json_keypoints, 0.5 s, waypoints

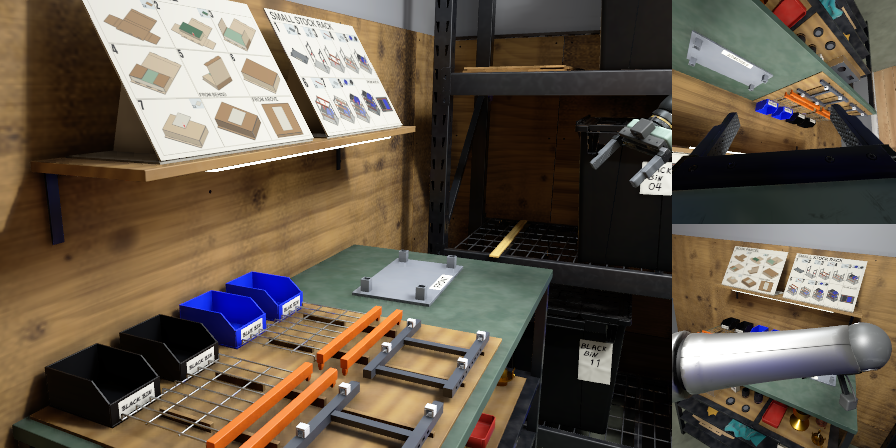R 406 -311 1145, 59 41 -70, -70 68 -19, 110. Base. Camera 353 1081 1319, 45 -86 -22, -89 -46 0
{"arm": {"points": [335.7, -360.8, 1228.9, 452.0, -355.8, 1157.8, 360.4, -266.9, 1133.0]}, "base": [0.0, 0.0, 0.000]}

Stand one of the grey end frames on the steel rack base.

{"base": [26.2, 0.0, 0.000]}
